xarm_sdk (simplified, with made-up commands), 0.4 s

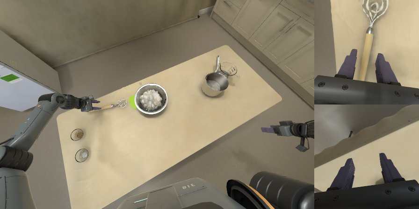R 142 -709 953, 20 -1 -98, 4 100 0, 55. L 595 355 870, 20 -34 -92, -98 -1 -21, 42. Base. Camera 214 -13 1614, 35 -9 -93, -24 -97 0
right.set_servo_cartesian([142.4, -709.5, 953.1, 179.9, 11.4, 177.4])
right.set_gripper_position(498)
left.set_servo_cartesian([594.6, 355.0, 870.2, -167.3, -19.7, -94.0])
left.set_gripper_position(378)
base.move(0.0, 0.0, 0.0)

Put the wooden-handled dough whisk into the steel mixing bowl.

right.set_servo_cartesian([142.5, -709.6, 953.2, 179.9, 11.4, 177.4])
left.set_servo_cartesian([603.2, 337.2, 823.7, -173.4, -20.2, -92.4])
